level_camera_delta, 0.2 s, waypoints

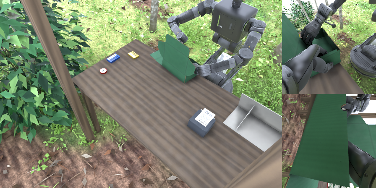R 222 1059 1199, -72 62 -31, 26 -16 -95, 0, tips 13 44 121, 22 56 126, 5 56 125, -13 54 123, -30 54 109. L 410 1060 1078, 25 93 27, 54 10 -83, 4, tips 17 -39 123, 21 -58 125, 4 -58 123, -12 -62 120, -27 -59 109. Base. Camera 1898, -1 77 64, 100 1 0

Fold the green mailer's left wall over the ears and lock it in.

R500503500500500500500t505520491i498483492m500492496r501494497l502499500 L501518501500500499496t496489496i500510496m500502500r500500500l500500500 B500500500
